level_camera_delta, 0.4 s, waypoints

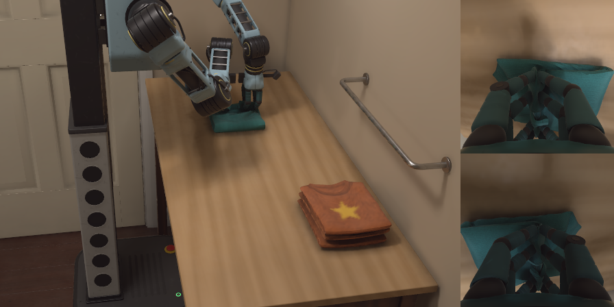R -12 905 1815, -3 99 16, -15 -16 98, 0, tips 18 -6 130, 19 10 131, -19 10 131, -19 -8 131. L 99 906 1833, -2 99 15, 15 15 -98, 0, tips 18 7 131, 19 -9 131, -19 -12 131, -19 6 130. Base. Camera 1732, 2 52 86, 100 -3 0

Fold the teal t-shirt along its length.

R500500500499500500557t500470500i500526499m500527499r500470500 L500500500499500499557t500528500i500473499m500475500r500531500 B501500500
